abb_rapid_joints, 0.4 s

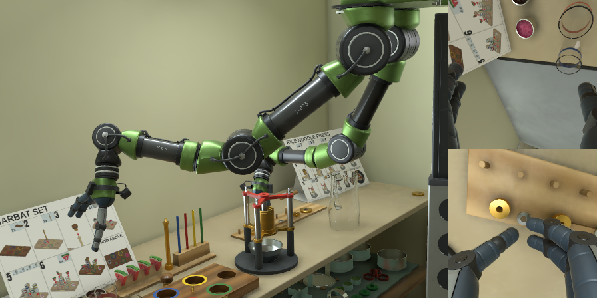R joints 15 20 66 39 -97 74, 567 -278 68, 0 0 -100, 3 -100 0, 8, tips 0 -13 145, 12 13 146, -12 12 146. L joints 20 45 58 -27 -101 -46, 728 505 276, 47 14 -87, -80 49 -35, 126, tips 0 75 145, 12 -74 147, -12 -74 147. Torso joints 752. Base. Camera -213 1584 744, 44 -88 -20, -90 -43 -5
T_ROB_R: MoveAbsJ [14.9,20.0,65.8,38.6,-97.2,74.1], vmax, fine, tool0;
T_ROB_R: g_MoveTo 8.1;
T_ROB_R: Set_thumb [0.0,-12.6,144.6];
T_ROB_R: Set_index [11.5,12.8,145.7];
T_ROB_R: Set_middle [-11.5,12.3,145.7];
T_ROB_L: MoveAbsJ [20.1,45.1,58.0,-27.3,-101.5,-46.4], vmax, fine, tool0;
T_ROB_L: g_MoveTo 126.1;
T_ROB_L: Set_thumb [0.0,75.2,145.4];
T_ROB_L: Set_index [11.5,-74.1,146.5];
T_ROB_L: Set_middle [-11.5,-74.1,146.5];
Set_torso [752.4];
Set_base [0.0,0.0,0.0];

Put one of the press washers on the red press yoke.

T_ROB_R: MoveAbsJ [14.9,20.6,61.6,38.2,-94.1,72.0], vmax, fine, tool0;
T_ROB_R: g_MoveTo 13.8;
T_ROB_R: Set_thumb [0.0,-15.9,145.8];
T_ROB_R: Set_index [11.5,14.3,146.1];
T_ROB_R: Set_middle [-11.5,14.7,146.6];
T_ROB_L: MoveAbsJ [20.1,45.1,57.9,-27.3,-101.5,-46.4], vmax, fine, tool0;
